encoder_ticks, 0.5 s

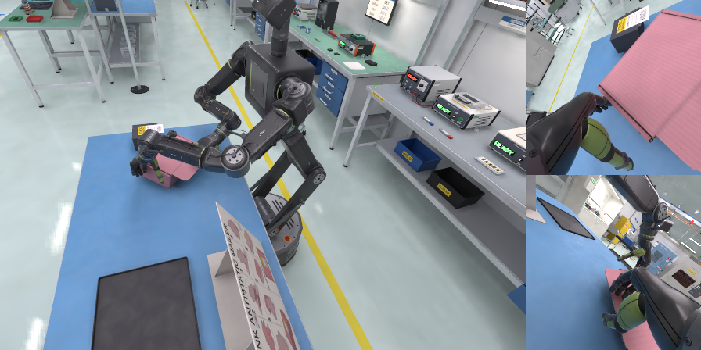R joints 41 23 -93 125 -19 -83 77, 353 48 68, 37 15 -92, 84 36 40, 40, tips 15 19 124, 21 74 126, 5 75 125, -13 74 121, -28 77 109. L joints 64 22 -65 69 71 -68 -20, 572 73 85, -8 14 -99, -49 85 16, 96, tips 16 13 123, 21 -106 124, 4 -106 125, -13 -106 122, -27 -102 104. Torso joints 451. Base. Camera 562 959 855, -36 -65 -67, -91 42 8
2515,2305,985,3473,1831,1100,2925,40,15,19,124,21,74,126,5,75,125,-13,74,121,-28,77,109,2775,2296,1307,2835,2861,1277,1815,96,16,13,123,21,-106,124,4,-106,125,-13,-106,122,-27,-102,104,451,0,0,2048

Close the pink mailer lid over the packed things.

2500,2281,993,3458,1814,1059,2934,41,15,19,124,21,73,126,5,75,125,-13,75,122,-28,77,109,2809,2149,1304,2670,2933,1238,1559,96,16,13,122,22,-106,124,4,-106,125,-13,-106,122,-28,-104,102,451,0,0,2048
